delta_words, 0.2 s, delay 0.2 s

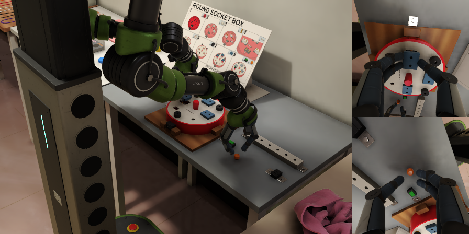R 196 794 1044, -3 100 0, -98 -3 -18, 25, tips 0 -22 146, 12 20 146, -12 20 146. L 36 751 1296, -3 100 -2, 77 4 64, 28, tips 0 24 145, 12 -22 147, -12 -22 147. Base. Camera 836, 0 55 84, 100 -1 0

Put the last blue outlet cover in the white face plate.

R close 1t500500500i500500500m500500500 L left 1 down 3 near 1 tipnear 1 close 15t500491498i500509498m500509498
